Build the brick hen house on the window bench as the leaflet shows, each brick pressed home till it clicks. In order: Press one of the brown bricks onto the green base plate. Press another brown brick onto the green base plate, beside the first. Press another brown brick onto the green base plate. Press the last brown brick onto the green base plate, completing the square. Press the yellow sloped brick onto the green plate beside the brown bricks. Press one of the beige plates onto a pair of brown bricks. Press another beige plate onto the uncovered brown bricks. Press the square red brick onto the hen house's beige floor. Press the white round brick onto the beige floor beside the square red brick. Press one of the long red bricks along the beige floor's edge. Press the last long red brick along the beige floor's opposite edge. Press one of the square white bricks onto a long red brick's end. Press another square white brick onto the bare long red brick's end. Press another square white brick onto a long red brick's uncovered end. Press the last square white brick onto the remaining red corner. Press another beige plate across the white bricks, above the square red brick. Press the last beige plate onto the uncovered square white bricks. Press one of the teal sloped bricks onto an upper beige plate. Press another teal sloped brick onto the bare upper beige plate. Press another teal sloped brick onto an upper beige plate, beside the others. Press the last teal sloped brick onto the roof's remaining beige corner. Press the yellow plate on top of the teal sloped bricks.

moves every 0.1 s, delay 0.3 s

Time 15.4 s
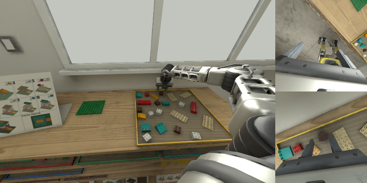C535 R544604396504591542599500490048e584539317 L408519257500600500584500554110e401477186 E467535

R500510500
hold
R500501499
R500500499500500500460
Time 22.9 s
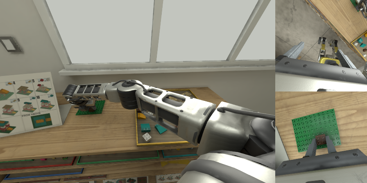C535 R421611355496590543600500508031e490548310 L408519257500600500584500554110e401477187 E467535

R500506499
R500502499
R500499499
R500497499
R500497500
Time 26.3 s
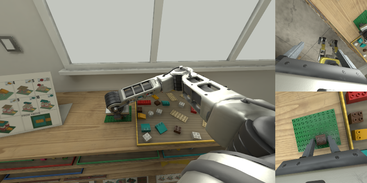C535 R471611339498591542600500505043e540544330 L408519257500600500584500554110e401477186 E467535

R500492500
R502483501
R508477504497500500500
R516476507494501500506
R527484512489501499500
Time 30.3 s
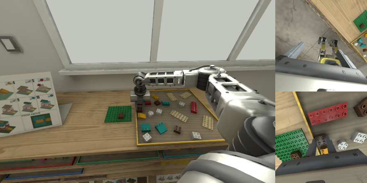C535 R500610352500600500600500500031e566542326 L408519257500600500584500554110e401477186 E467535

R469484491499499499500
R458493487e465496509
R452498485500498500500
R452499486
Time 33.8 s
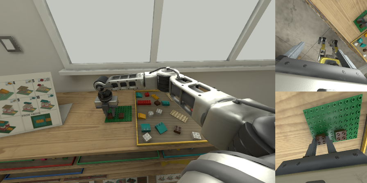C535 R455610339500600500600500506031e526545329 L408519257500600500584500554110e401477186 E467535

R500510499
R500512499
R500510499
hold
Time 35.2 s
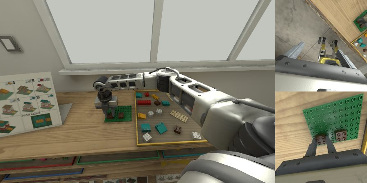C535 R455610339500600500600500506031e525545329 L408519257500600500584500554110e401477186 E467535

R500503500500500500515
R500503500500500500512
R500501500
hold
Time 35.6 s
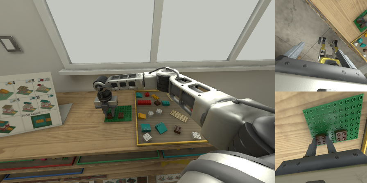C535 R455610338500600500600500506031e525545328 L408519257500600500584500554110e401477186 E467535

hold
hold
R500492500
R502483501
R510477504500502500500
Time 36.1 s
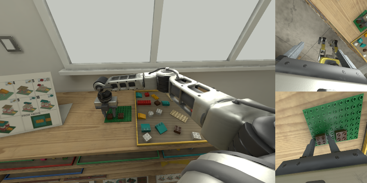C535 R455611338500600500600500506043e525545328 L408519257500600500584500554110e401477186 E467535

R520478508500506500506
R533485513500511500500
R542493516499514500500
R544498518499516500500
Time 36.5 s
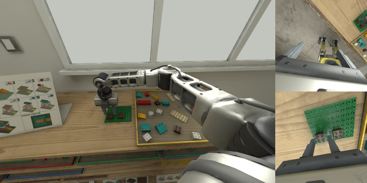C535 R458603340500600500600500503043e530541330 L408519257500600500584500554110e401477186 E467535

R542500517500517500500
R540501516500518499500e534496497
R539500515500518499500e531494496
R538500515500518500500
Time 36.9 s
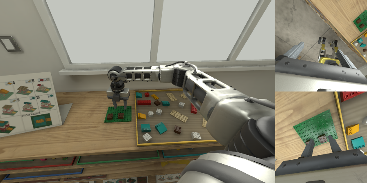C535 R475600347499600500598501481049e548540330 L408519257500600500584500554110e401477186 E467535

R537501515500518500500
R537501514500518500500
R537501514500517499500
R538501515500517499500
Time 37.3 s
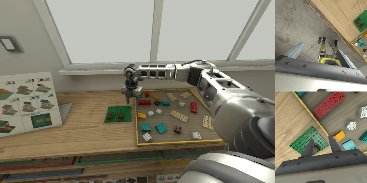C535 R492600353499600500589501455049e561538328 L408519257500600500584500554110e401477186 E467535

R539501516500518500500
R541500517500518500500
R542500516499516500500
R538502515499514500500
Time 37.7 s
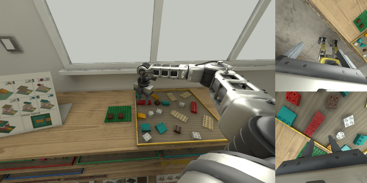C535 R509600359500600500574500433049e573538323 L408519257500600500584500554110e401477186 E467535

R532504513500511500500
R523506509500508500500
R514508505500505500500
R507506503
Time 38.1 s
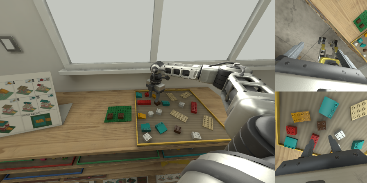C535 R526601366499600499557500418049e581538319 L408519257500600500584500554110e401477186 E467535

hold
hold
hold
hold
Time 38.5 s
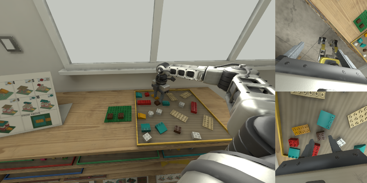C535 R531603368499600499551500414049e582539318 L408519257500600500584500554110e401477186 E467535

R499507500
R499513499501501499500
R500516499
R500515500500500500500
R500513500
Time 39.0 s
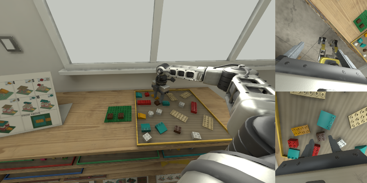C535 R531606368500600500551500414049e582540318 L408519257500600500584500554110e401477186 E467535

R500509500
hold
R500501500
R500500500500500500460
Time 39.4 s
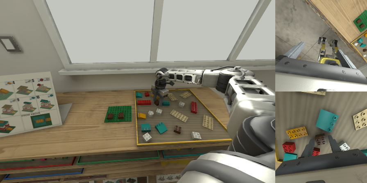C535 R531612368500600500551500414049e581541318 L408519257500600500584500554110e401477186 E467535

R500500500500500500460
R500500500500500500460
hold
hold
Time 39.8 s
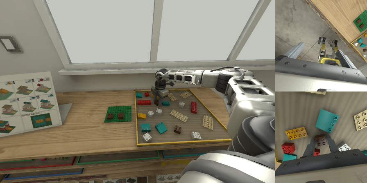C535 R531612368500600500551500414031e581541318 L408519257500600500584500554110e401477186 E467535

hold
R500492500
R498483500
R489477498500496500500e498490502
R477477495500492500500
R463484492500485500500
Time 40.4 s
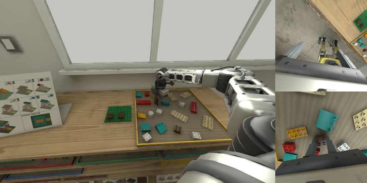C535 R531609368500600500551500414031e581540318 L408519257500600500584500554110e401477186 E467535

R453493490500478500500
R448498490500473500500
R447500490500471500500
R448501489500470500500
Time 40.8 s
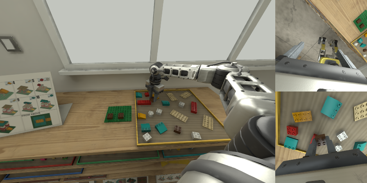C535 R516602365500600500569500427031e574538323 L408519257500600500584500554110e401477186 E467535

R449501489500470500500
R450501489500471500500
R451501490500473501500
R456501491500477501500
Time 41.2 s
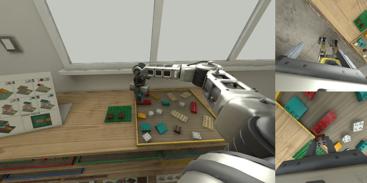C535 R493602360500600500593500465031e557539329 L408519257500600500584500554110e401477186 E467535

R463503492500483500500
R475505495500489500500
R486507497500493500500
R494506499
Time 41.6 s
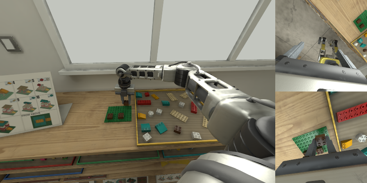C535 R474603356500600500600500499031e541541330 L408519257500600500584500554110e401477186 E467535

R497504499501499501500
hold
R500500500500500500500
hold
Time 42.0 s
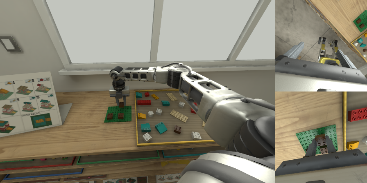C535 R470605356500600500600500505031e537542330 L408519257500600500584500554110e401477186 E467535

hold
hold
R499502499499500500500
R499506499
R500511499
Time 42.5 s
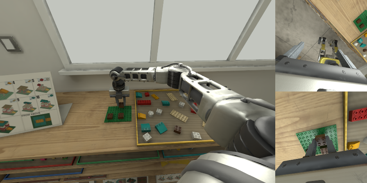C535 R470605356500600500600500505031e537542330 L408519257500600500584500554110e401477186 E467535

R500515500
R500513500
R500507500
R499502499
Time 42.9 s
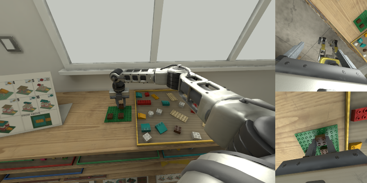C535 R470609355500600499600500505031e536544330 L408519257500600500584500554110e401477186 E467535

R499501498
R500501499
R502501500
R503501502
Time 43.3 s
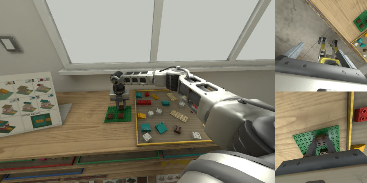C535 R469611355500600499600500505031e536545330 L408519257500600500584500554110e401477186 E467535

R502501503
R499501502
R497501500
hold
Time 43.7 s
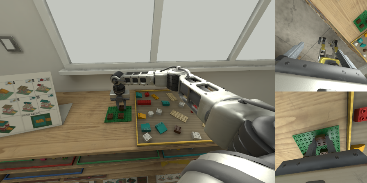C535 R470611356500600499600500505031e536545330 L408519257500600500584500554110e401477186 E467535

R499502498
R500504498
R501507499
R501510499
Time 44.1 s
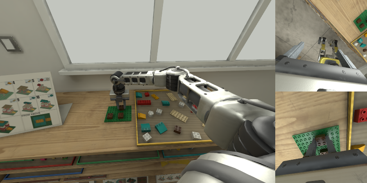C535 R470611356500600499600500505031e536545330 L408519257500600500584500554110e401477186 E467535

R501512499
hold
hold
R501510499
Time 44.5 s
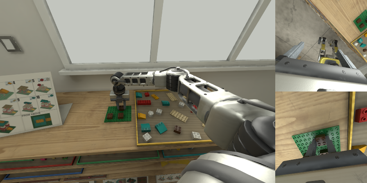C535 R469612356500600500600500505031e536545330 L408519257500600500584500554110e401477187 E467535

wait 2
R501506499
R501502499
R501499499
R501497499
R500496500
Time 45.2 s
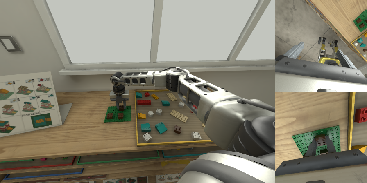C535 R470612355500600500600500505031e536545330 L408519257500600500584500554110e401477186 E467535

hold
hold
hold
R499502500
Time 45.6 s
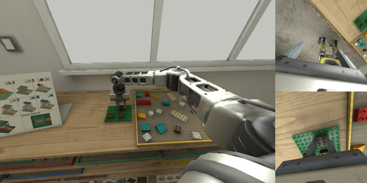C535 R470611355500600499600500505031e536545330 L408519257500600500584500554110e401477186 E467535

R500503500500500500515
R500502500500500500512
hold
hold
hold
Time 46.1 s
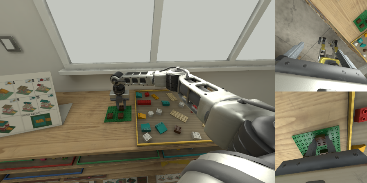C535 R470612355500600499600500505031e536545330 L408519257500600500584500554110e401477186 E467535

hold
hold
hold
hold
hold
